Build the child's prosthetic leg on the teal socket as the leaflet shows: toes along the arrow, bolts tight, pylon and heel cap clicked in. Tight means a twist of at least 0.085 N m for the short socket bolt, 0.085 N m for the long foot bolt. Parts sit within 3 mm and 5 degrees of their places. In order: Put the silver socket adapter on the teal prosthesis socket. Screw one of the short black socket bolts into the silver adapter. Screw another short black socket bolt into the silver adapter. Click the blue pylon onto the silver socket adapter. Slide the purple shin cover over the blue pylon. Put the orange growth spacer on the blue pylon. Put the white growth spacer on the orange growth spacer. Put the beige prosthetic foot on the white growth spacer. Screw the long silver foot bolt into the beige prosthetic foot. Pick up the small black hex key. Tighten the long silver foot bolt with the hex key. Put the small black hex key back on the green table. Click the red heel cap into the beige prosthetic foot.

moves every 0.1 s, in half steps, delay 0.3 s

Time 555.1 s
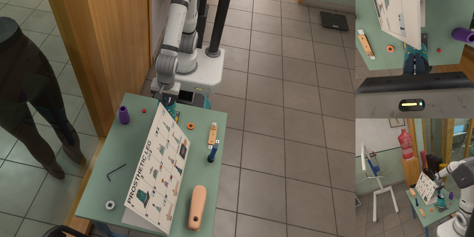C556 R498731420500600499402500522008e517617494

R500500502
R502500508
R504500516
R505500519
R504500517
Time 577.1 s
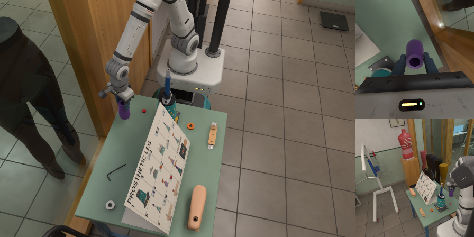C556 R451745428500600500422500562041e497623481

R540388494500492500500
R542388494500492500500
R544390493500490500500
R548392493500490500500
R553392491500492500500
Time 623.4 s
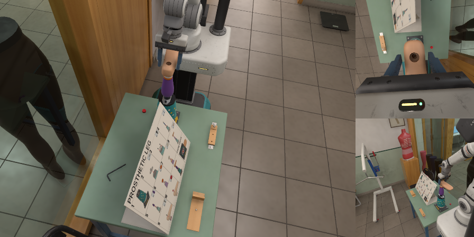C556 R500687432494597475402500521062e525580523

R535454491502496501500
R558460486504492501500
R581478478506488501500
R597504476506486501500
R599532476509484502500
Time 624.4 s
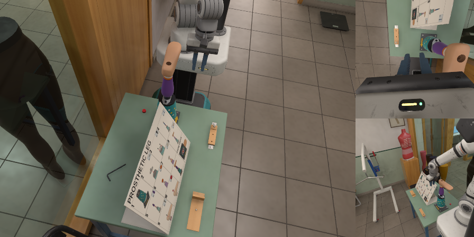C556 R531684425495598482400496506022e520579518

R553606489508482498500
R548610493508482498500
R542612494508484500500
R536614495508484500500
R532614494508482498500
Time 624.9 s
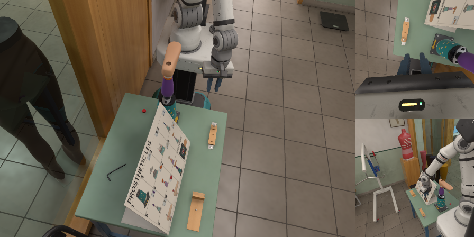C556 R547711422497599489401496490022e528581490

R530614495507482496500
R526614498508484498500
R522612499506484499500
R516602498506486499500
R512588499503490497500
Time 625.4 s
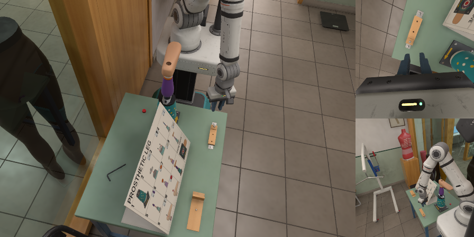C556 R556742421499600496403498474022e542594459

R506562501
R504536501500498500500
R500516500
R500504500
hold
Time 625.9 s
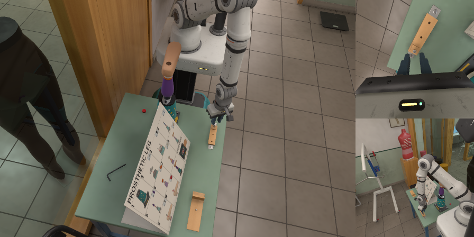C556 R560764420500600500406500466022e552613440

hold
hold
R500500500
R500502500500500500496
R500508500
R500514500
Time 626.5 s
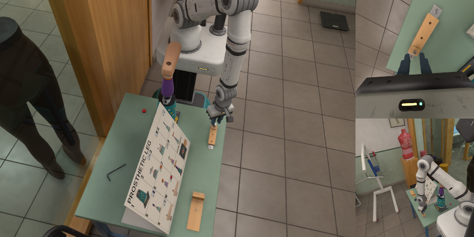C556 R560766420500600500406500465022e552615438

R500526502
R499532502
R500526500
R500516500
hold
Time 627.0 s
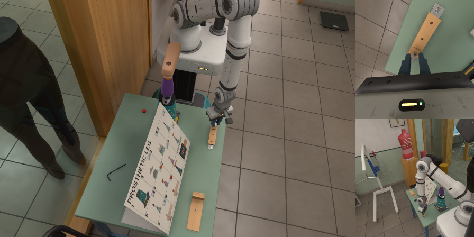C556 R560770421500600500406500465018e553618436

hold
hold
R500500500500500500482
hold
hold
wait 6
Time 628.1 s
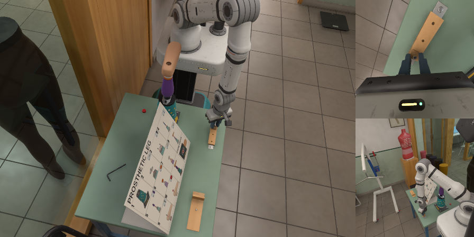C556 R560773421500600500406500465018e554621434

hold
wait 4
R500492500
R498484500
R499468502
R499448502
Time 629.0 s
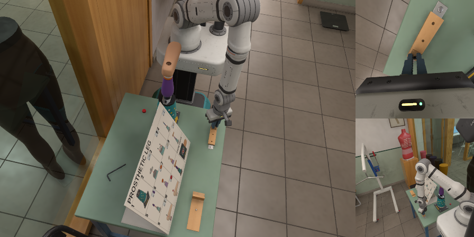C556 R560773421500600500406500465008e554621434

R496426501500504500500
R492408500500506500500
R484394502502508500500
R480388503502510500500
R475386506500512500500
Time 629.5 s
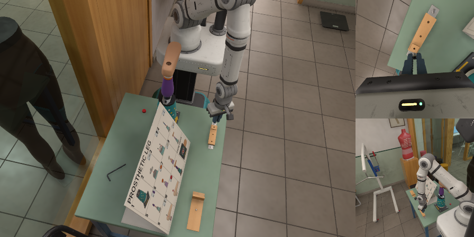C556 R559759421500600500406500467008e551612441

R470388505500512502500
R464390505500510502500
R460392506500510500500
R454392507500512500500
R450394508500512502500
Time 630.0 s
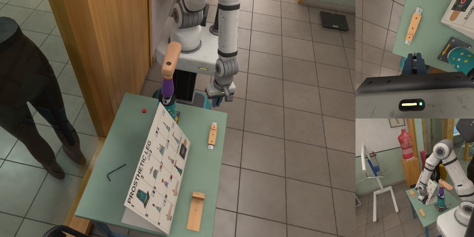C556 R553729422500600500403500476008e538591464

R446396507500512502500
R442400508502512501500
R436404509502512501500
R433408510500510500500
R427412512500510500500
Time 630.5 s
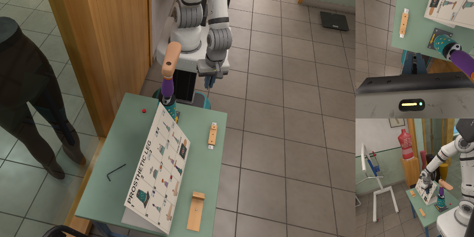C556 R540701423500600500401500487008e526580490

R419420514500512502500
R411434515500512502500
R405450517500510502500
R410472518500508502500
R421492515500508502500
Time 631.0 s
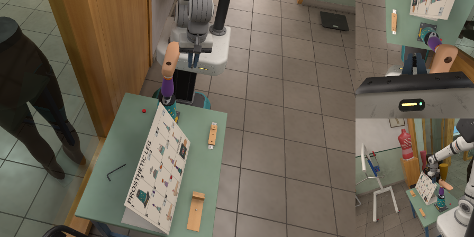C556 R520677427501600500400501497008e521579510

R447504509
R470510505
hold
hold
hold
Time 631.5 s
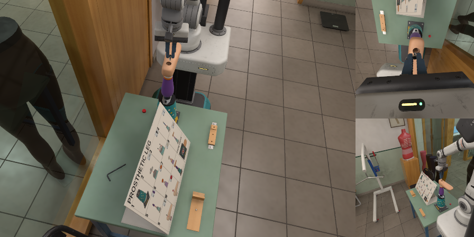C556 R501672431500600500400500503008e523579515

hold
hold
hold
R498500500
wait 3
R502508500
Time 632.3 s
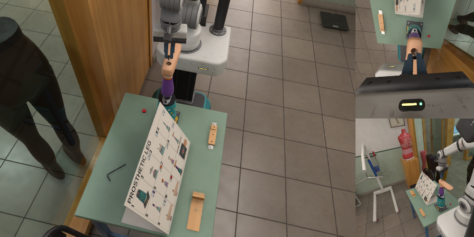C556 R500673431500600500400500503008e523579515

R502516500
R502526500
R500530500
R500528500
R500520500
R500514500
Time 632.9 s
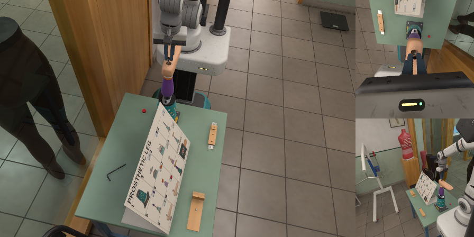C556 R500676431500600500400500503008e522579513

R500508500
hold
hold
hold
R500502500502500500510
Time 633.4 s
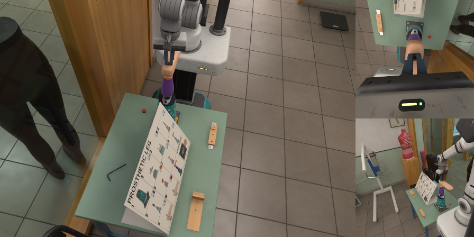C556 R500681431500600500400500503008e522579511

R500502500502500500507
hold
hold
R500498500500500500515
R500492500
R500484500
